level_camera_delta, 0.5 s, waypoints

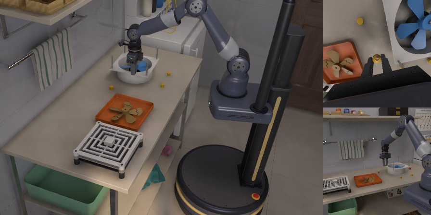R -82 963 1657, 0 100 -1, 26 1 96, 25. Base. Camera 1087, 4 58 81, 100 -7 0

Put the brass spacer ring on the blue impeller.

R497483666500500500476 B500500500
